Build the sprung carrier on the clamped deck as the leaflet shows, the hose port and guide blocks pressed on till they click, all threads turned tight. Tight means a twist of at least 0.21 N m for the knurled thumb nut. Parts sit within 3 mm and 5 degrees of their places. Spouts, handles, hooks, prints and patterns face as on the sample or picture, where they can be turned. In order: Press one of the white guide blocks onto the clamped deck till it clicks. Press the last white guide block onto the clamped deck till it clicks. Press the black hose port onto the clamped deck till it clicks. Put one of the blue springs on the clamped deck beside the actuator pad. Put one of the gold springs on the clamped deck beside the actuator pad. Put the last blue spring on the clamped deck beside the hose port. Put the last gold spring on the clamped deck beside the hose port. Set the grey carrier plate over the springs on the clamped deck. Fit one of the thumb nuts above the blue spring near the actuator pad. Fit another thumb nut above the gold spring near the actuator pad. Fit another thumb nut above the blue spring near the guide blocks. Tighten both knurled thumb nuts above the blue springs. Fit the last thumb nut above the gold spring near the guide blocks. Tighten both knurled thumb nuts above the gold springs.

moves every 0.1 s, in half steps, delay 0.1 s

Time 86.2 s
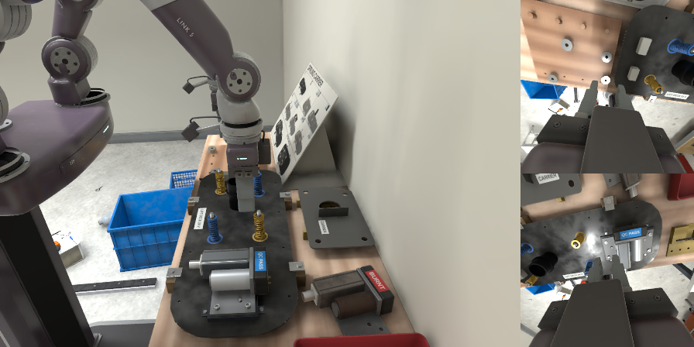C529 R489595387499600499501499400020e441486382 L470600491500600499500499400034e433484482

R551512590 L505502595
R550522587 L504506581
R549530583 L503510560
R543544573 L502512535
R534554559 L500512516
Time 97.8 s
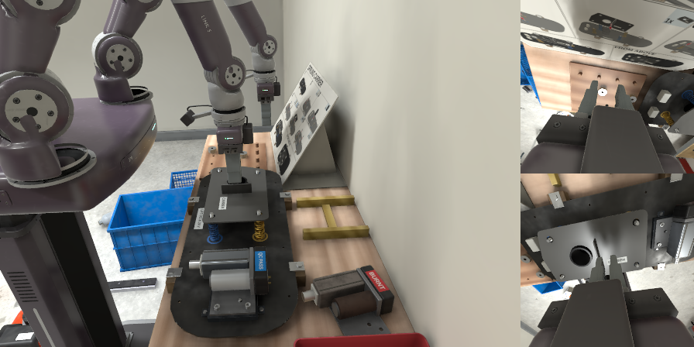C529 R480599418500600500501500400013e451479401 L500604516500600499501499400034e462490497

R512476392
R513484390
R511490390
R511496388
R513498388
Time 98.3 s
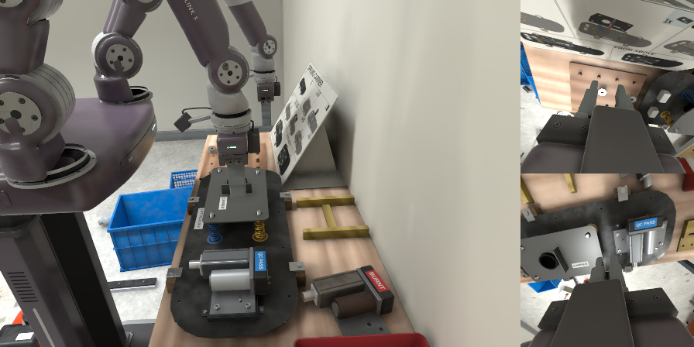C529 R483593390500600501501501400013e450474383 L500604516500600499501499400034e462490497

R513498388
R513500388
R511502390
R510504394
R510504402
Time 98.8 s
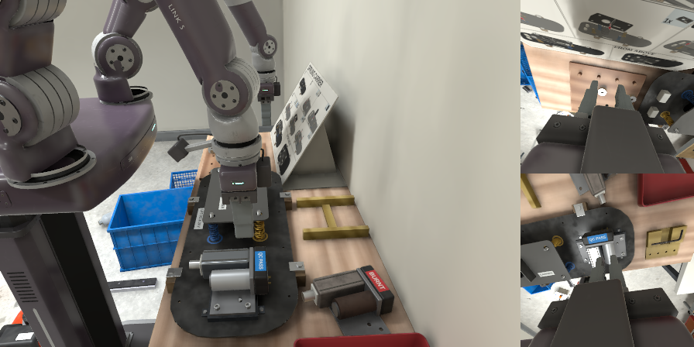C529 R487593364500600501501501400013e452475367 L500604516500600500501500400034e462490497

R509506418
R507508436
R503510460
R501512480
R497508493500500500500
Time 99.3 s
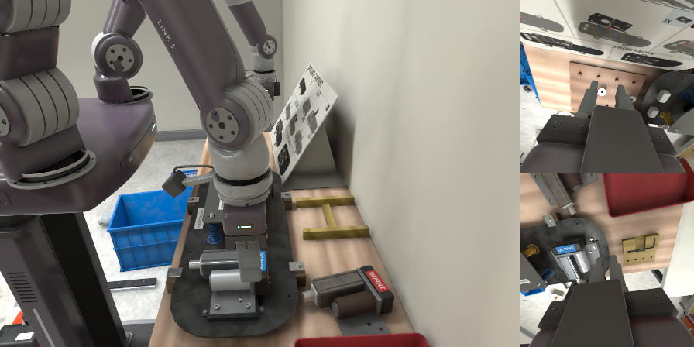C529 R490595341500600501501501400013e454479357 L500604516500600500501500400034e462490497

R498502498
hold
hold
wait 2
R498500502
R497500503
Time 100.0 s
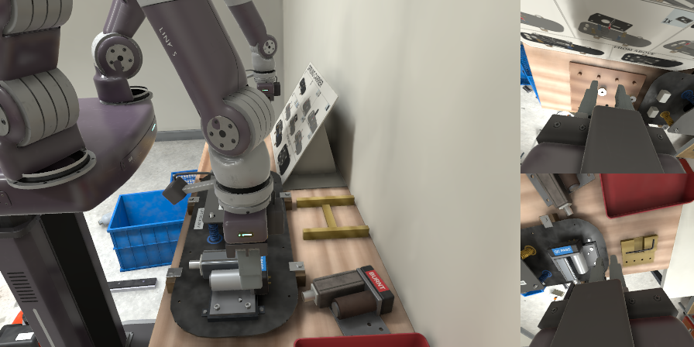C529 R490596340500600501501501400013e455480356 L500604516500600500501500400034e462490497

hold
hold
hold
B496500500
B484500500
R496496499 B468499501
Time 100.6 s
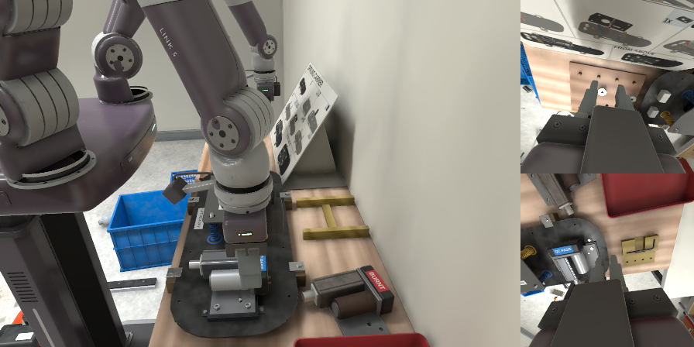C529 R490596341500600501501501400013e454480356 L499604516500600500501500400034e462490497

B455499501
B450499501
B452499500
B462499500
B477499500
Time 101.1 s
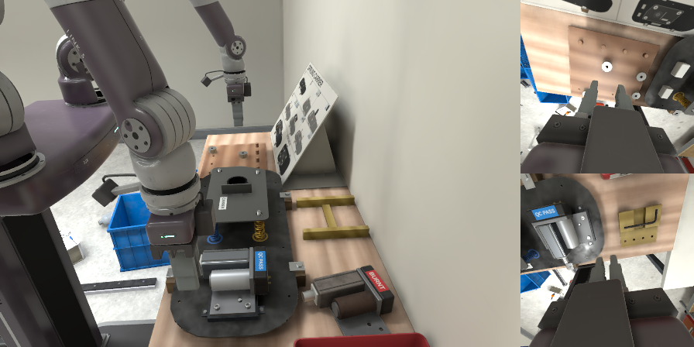C529 R466595340501600501501501400013e432479356 L475603516501600500501500400034e439490497

hold
hold
hold
hold
hold
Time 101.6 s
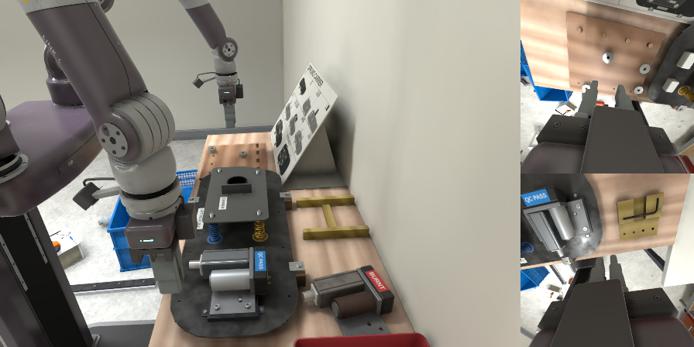C529 R462596340500600501501501400013e427480355 L471604515500600500501500400034e434490496

hold
hold
hold
L522502503500500500507
L538508505
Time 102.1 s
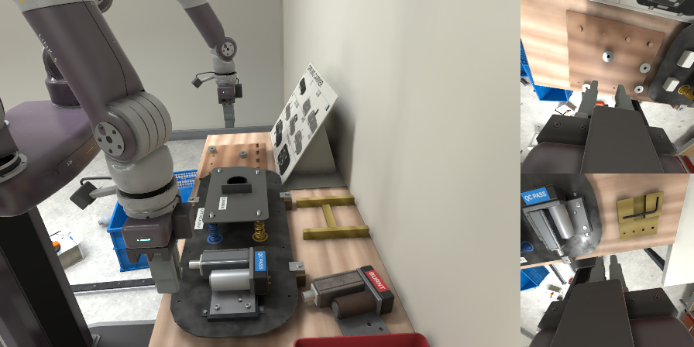C529 R462596340500600501501501400013e427480355 L471604515500600500501500400034e434490496

L536540502
L526572502
L514580501
L506568501
L500548500
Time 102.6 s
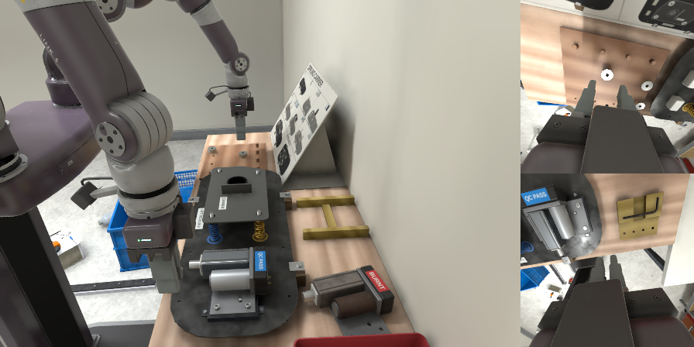C529 R462596340500600501501501400013e427480355 L479616516499600499501499400041e442503498

R496498499 L496528499
L496512499
hold
hold
hold
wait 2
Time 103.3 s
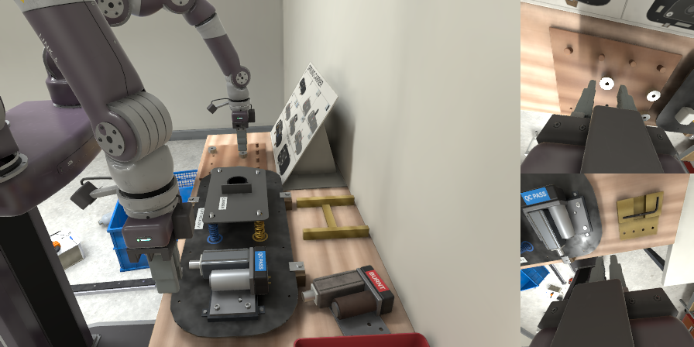C529 R462596340500600501501501400013e426479355 L479624516500600500501500400041e444508500

hold
L500498502
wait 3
L496516499502500500500
L494532501
L496536499
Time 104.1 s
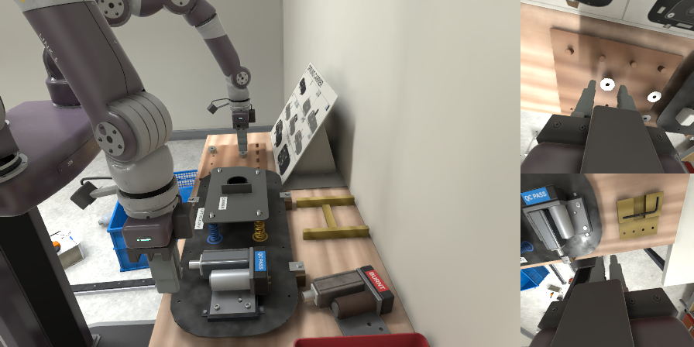C529 R462596340500600501501501400013e426479355 L480624517500600500501500400041e445509500

L498530500
L498516500
hold
hold
L498498500500500500460
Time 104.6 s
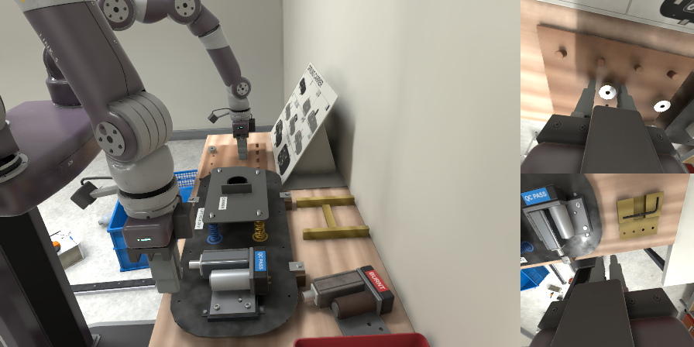C529 R462596340500600501501501400013e426479355 L479632516500600500501500400041e446515500

hold
hold
hold
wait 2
L498478500
L499454496500498498500
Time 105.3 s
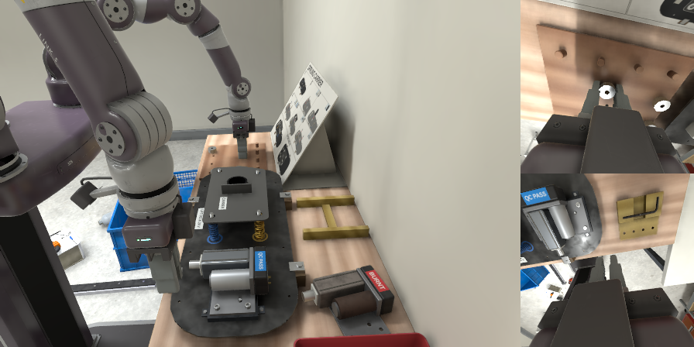C529 R462596340500600501501501400013e426479355 L479632516499600500501500400028e446515500

L497426485500496500500
L494408472500494500500
L493406451500494500500
L491416432498494502500
L489430415498494502500
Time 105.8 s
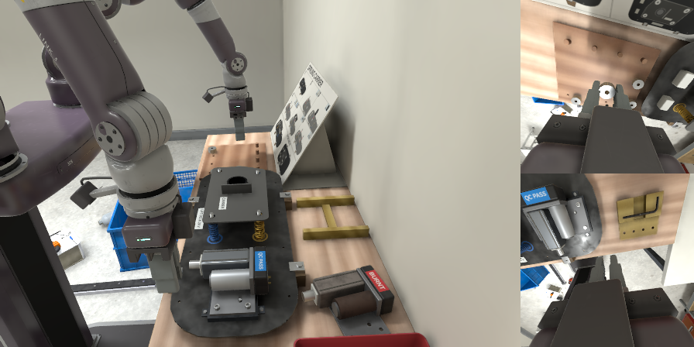C529 R461596340500600501501501400013e426479355 L478611509501600501505501400028e441498494

L487444403498494502500
L487458396500494502500
L486468392498494500500
L486476390498494500500
L485484388498494502500
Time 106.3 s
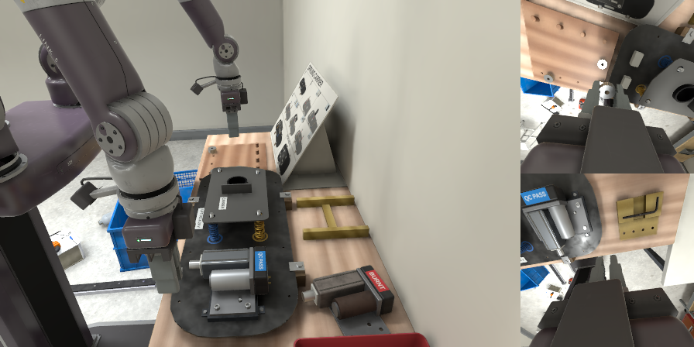C529 R462596340500600501501501400013e427480355 L476598482501600501511501401028e434485478

L485490388498494502500
L487494388498494500500
L485498388498494500500
L485500388498494502500
L485500388498494502500
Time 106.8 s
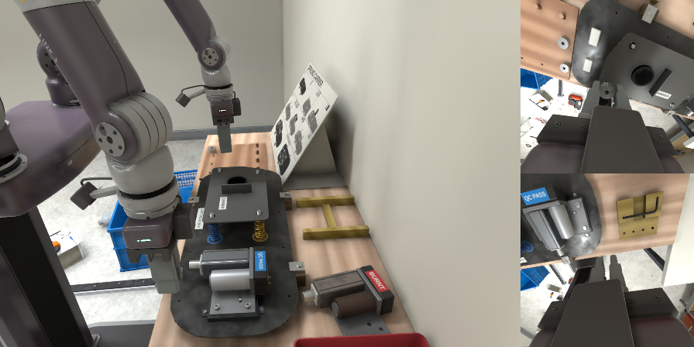C529 R462596340500600501501501400013e427480355 L473597455501600501516501401028e431483461

L487500388498494500500
L487500388498494500500
L487500388496494499500
L486502392496494499500
L486504400498494500500
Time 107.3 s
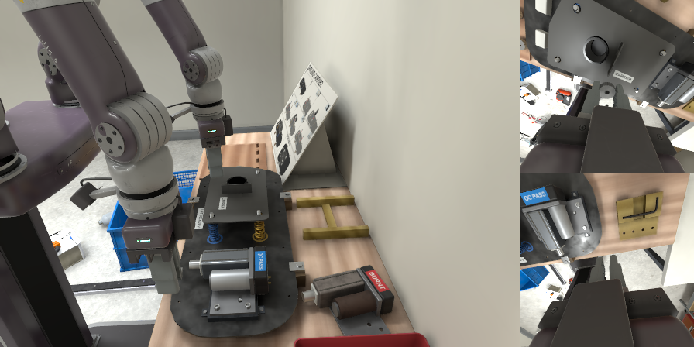C529 R462596340500600501501501400013e426480355 L469597421501600501523501403028e429486444

L491506416498496500500
L491506432498496500500
L493510459
L496512481
hold
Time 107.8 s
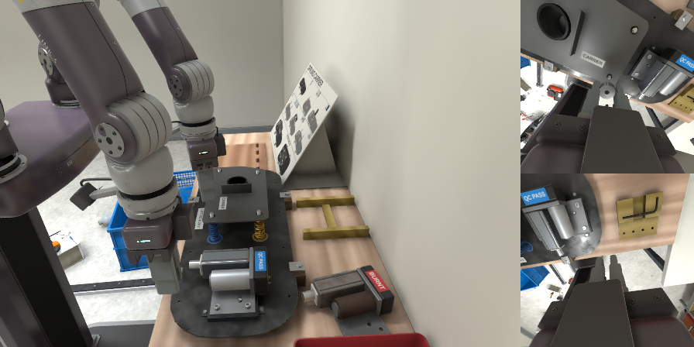C529 R462596340500600501501501400013e426479355 L468599404501600501526501404028e428491433

L498500500
hold
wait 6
L499498504
hold
hold
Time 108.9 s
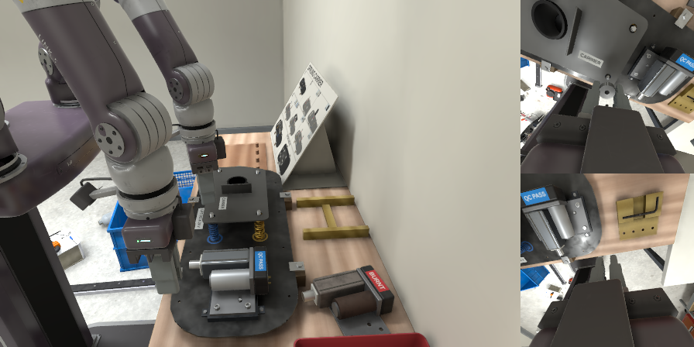C529 R462596340500600501501501400013e426480355 L468600403501600500526500403028e429492432

hold
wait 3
L500514502500500502500
L502530500
L502536500
L500532500498500500500
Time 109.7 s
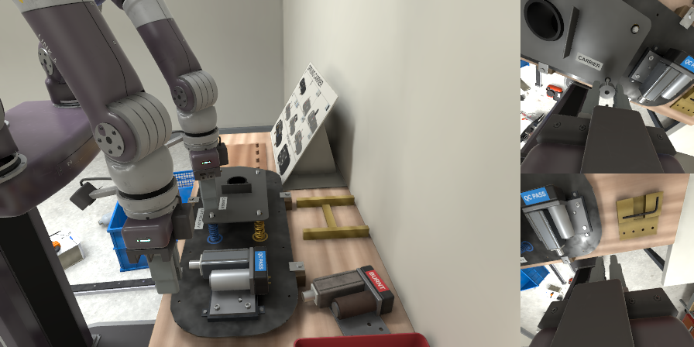C529 R462596340500600501501501400013e426480355 L468605403500600501526501403028e430495431

L498520502
L497510503
L497506503
L498504502
hold
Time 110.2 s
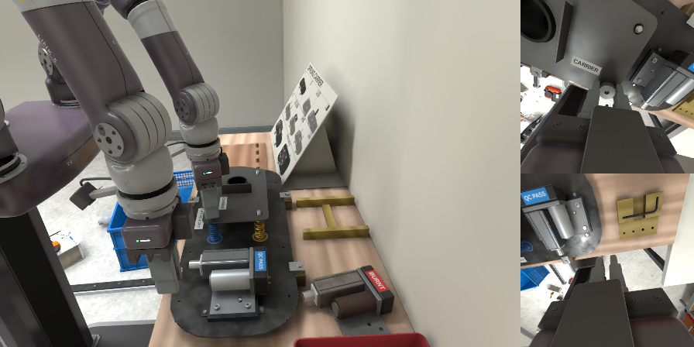C529 R461596340500600501501501400013e426479355 L468609403500600500526500403028e432498430

hold
L498504502500546500500
L498504502500592500500
L500504502500608500500
L500504502500610500500
L500504502500612500500
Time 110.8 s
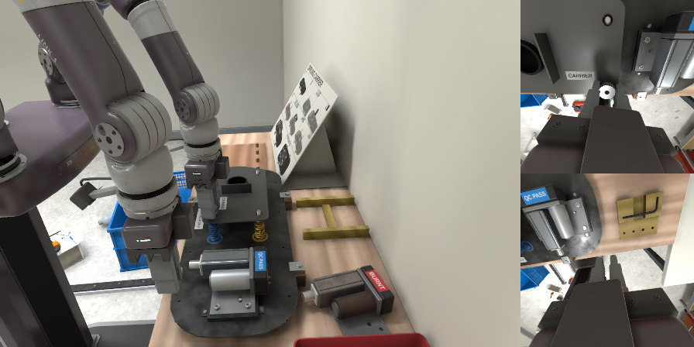C529 R461596340500600501501501400013e427480355 L468609403500600500474500404028e432498430

L500504502500606500500
L500500502500580500500
L498496502500550500500
L498496502500526500500
hold
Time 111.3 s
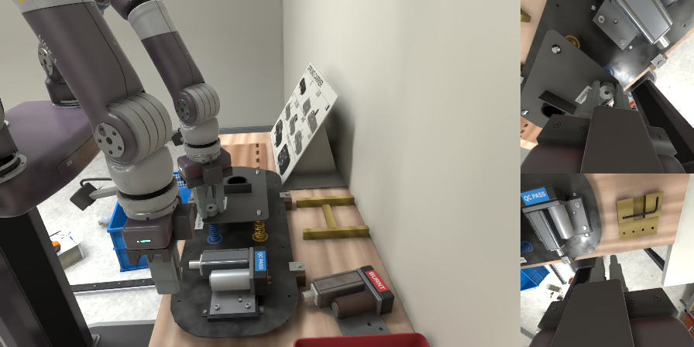C529 R462596340500600501501501400013e427480355 L468609403500600500412500452028e432498430

hold
hold
L498496502500500500513
hold
hold
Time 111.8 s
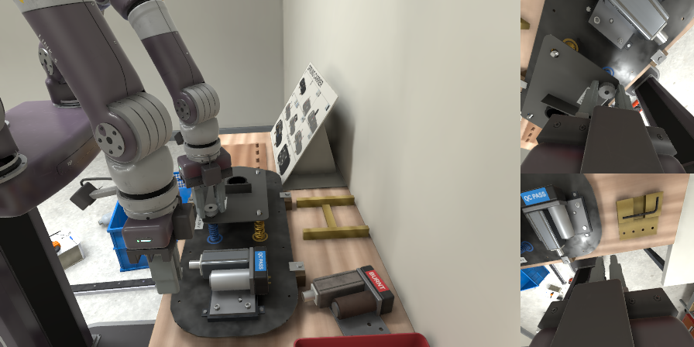C529 R462596340500600501501501400013e426479355 L468609403500600500410500456033e432498430

hold
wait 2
L499480506
L496464516500496500500
L491466549500488500500
L487478583500480500500
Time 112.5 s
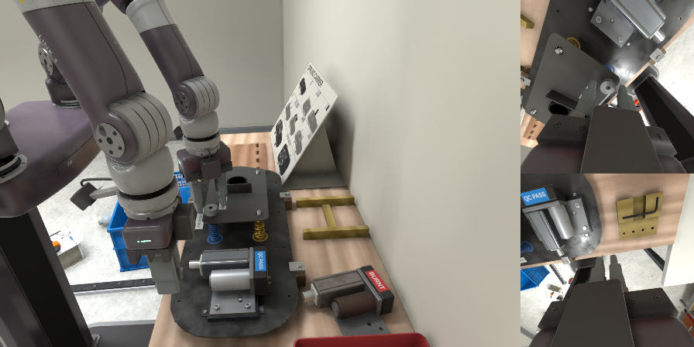C529 R462596340500600501501501400013e426479355 L468606403500600500410500455041e431495432

L486488604500476500500
L485494609500476500500
L483496611500474500500
L483498611502474500500
L485498611502474500500
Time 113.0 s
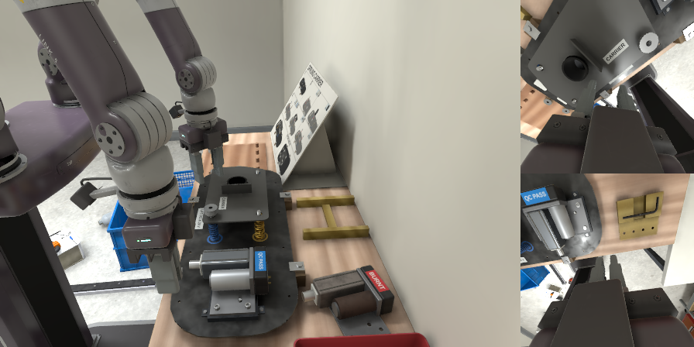C529 R462596340500600501501501400013e427480355 L465602430500600499423499437041e429486447

L485500611502474500500
L485500611502474500500
L483500611502476500500
L483498611502474498500
L485498609502474498500
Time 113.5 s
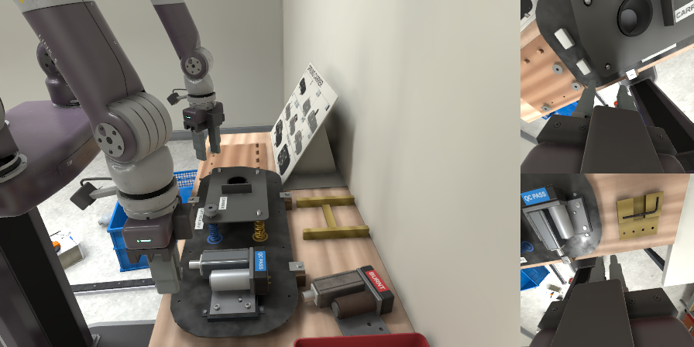C529 R462596340500600501501501400013e427480355 L461602460500600499440499420041e429482464

L485500611502474500500
L485500611502474500500
L485500609502474500500
L485500609504474501500
L485506611504474501500
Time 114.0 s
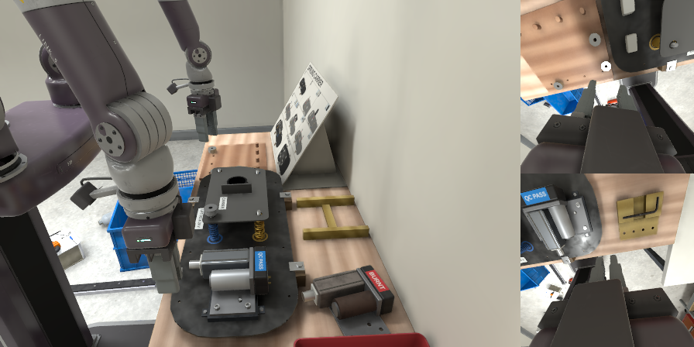C529 R462596340500600501501501400013e427480355 L457602486500600499459499409041e427482482

L485512609502476500500
L486522607502474500500
L488532604502474500500
L490550590502476500500
L490564570502478498500
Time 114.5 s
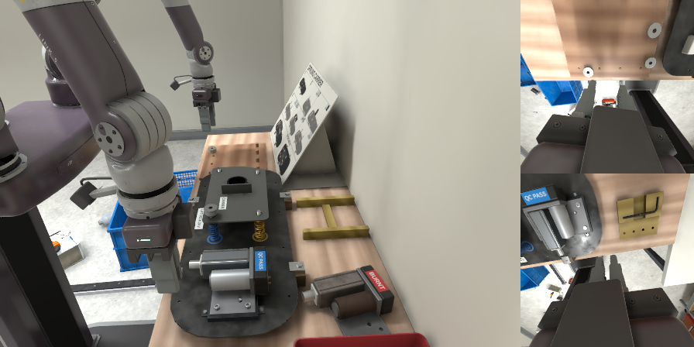C529 R461596340500600501501501400013e427480355 L453607518500600499484499401041e426488500

L492564543504480499500
L495556521504484501500
L498542510502490500500
L497526503
L498512500
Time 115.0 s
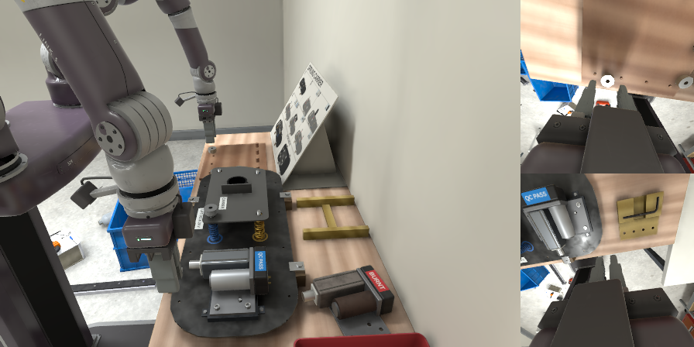C529 R462596340500600501501501400013e427480355 L452622529500600499500499400041e430501510

hold
hold
hold
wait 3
L498498498
hold
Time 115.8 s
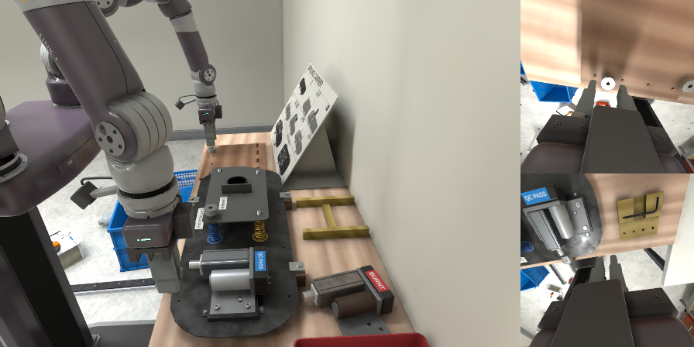C529 R462596340500600501501501400013e427480355 L452624529500600500500500400041e431502511

hold
hold
L497516497500498500500
L497532497
L497536497
L498530500
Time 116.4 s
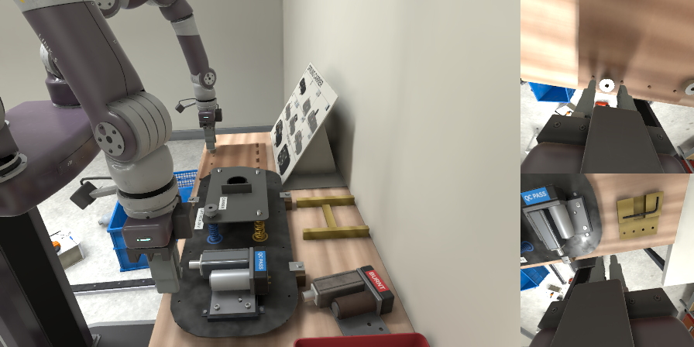C529 R461596340500600501501501400013e427480355 L452627528500600500501500400041e432505511

L498516500
hold
hold
L498500498500500498460
hold
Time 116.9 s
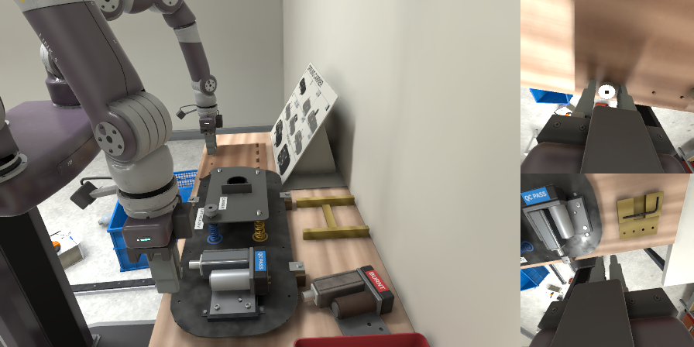C529 R461596340500600501501501400013e427480355 L452632528500600500501500400041e433509512

hold
L498498500
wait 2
L498480500
L499456496500498500500
L503432486500496500500
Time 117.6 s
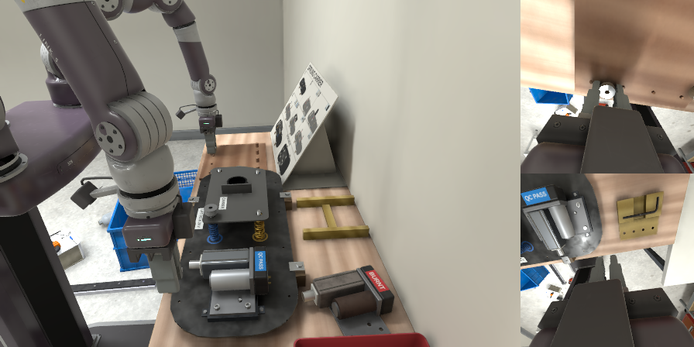C529 R462596340500600501501501400013e426480355 L452630528501600500501500400028e432507512

L506416473500496500500
L513412454500496502500
L519418437498496502500
L524432421498494502500
L526446412498494500500
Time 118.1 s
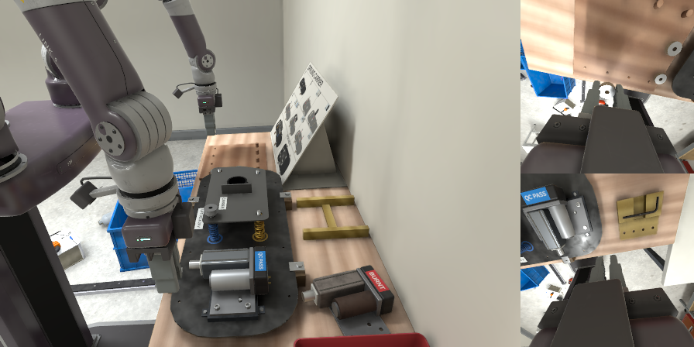C529 R461596340500600501501501400013e427480355 L455610519500600501505501400028e428490501

L530458406498496500500
L531466402498496500500
L531474400498494500500
L530480398498494500500
L532484397498494500500
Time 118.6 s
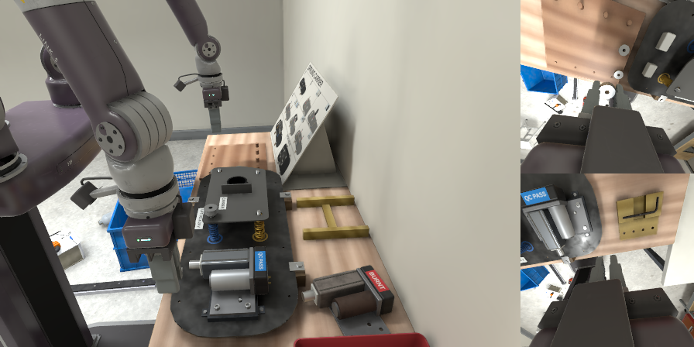C529 R462596340500600501501501400013e427480355 L463599494500600501510501401028e428482483

L532488397
L532494397498496500500
L532496398498494500500
L532498397498494500500
L532498397496494499500
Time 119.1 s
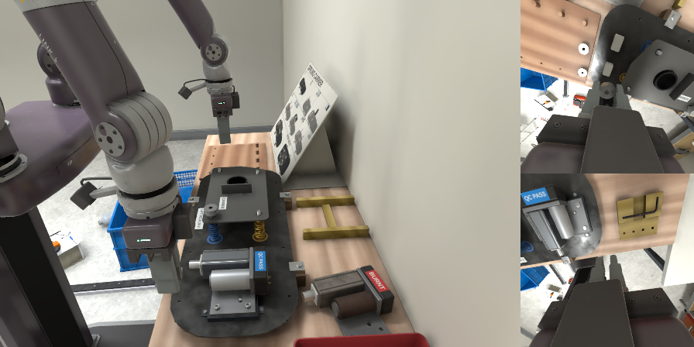C529 R462596340500600501501501400013e426480355 L471597469500600501515501401028e431483467

L532500397496496499500
L534500397498496500500
L532500397498494500500
L532500397498494500500
L532502397498496500500
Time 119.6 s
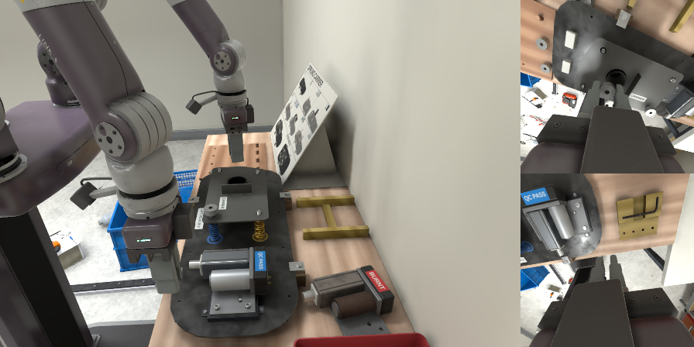C529 R462596340500600501501501400013e426479355 L481597438500600501520501402028e436488452

L534502397498496500500
L531502400498494498500
L527504410
L523504425498496500500
L517506442
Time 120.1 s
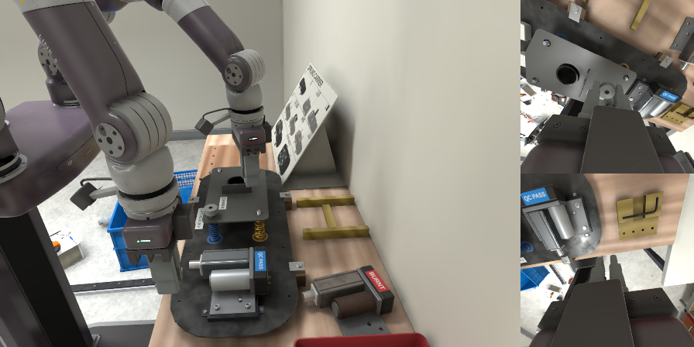C529 R462596340500600501501501400013e426479355 L489598414500600501525501403028e440499438

L510510463
L506510483
L501506494498498498500
hold
hold
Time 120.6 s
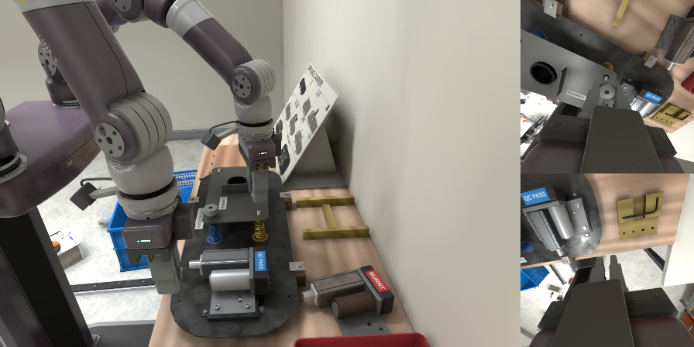C529 R462596340500600501501501400013e426479355 L493600403500600501526501403028e442506433

hold
hold
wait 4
L497496505
hold
hold
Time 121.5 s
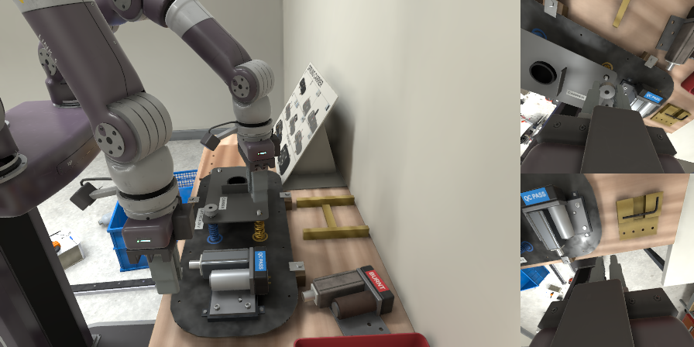C529 R462596340500600501501501400013e426479355 L493600403500600500527500404028e442506433

hold
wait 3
L497514503
L499530504
L499536504498500500500
L497530503
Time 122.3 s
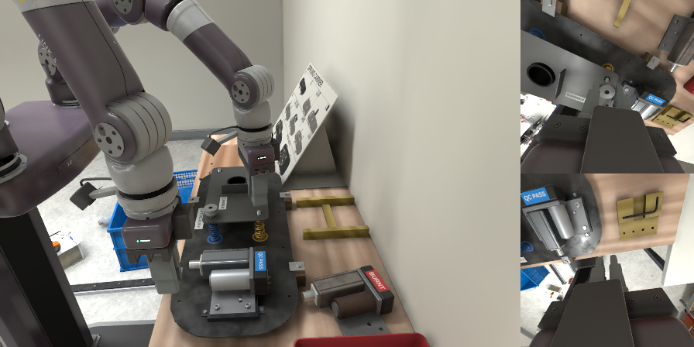C529 R461596340500600501501501400013e426479355 L493604403500600500527500404028e443508433

L497520503
L498510502
L498506502
L498504502
hold
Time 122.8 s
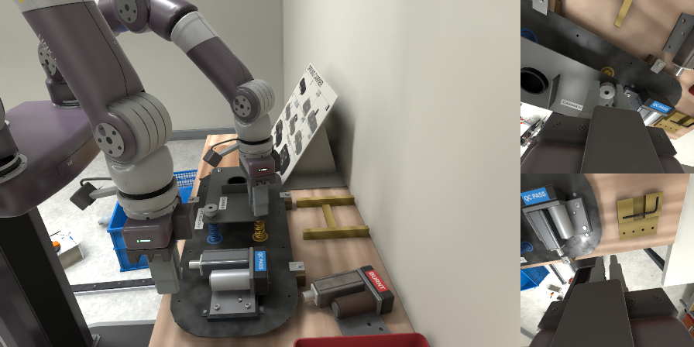C529 R461596340500600501501501400013e426479355 L493609403500600500527500404027e444511432

hold
L498504502500546500500
L498504502500592500500
L498504502500610500500
L498504502500612500500
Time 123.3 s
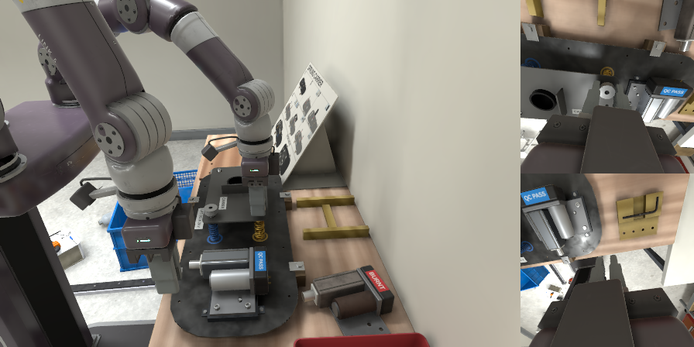C529 R461596340500600501501501400013e427480355 L493609403500600500484500401027e444511432

L498504502500610500500
L500504502500606500500
L500500502500582500500
L500496502500550500500
L500496502500524500500
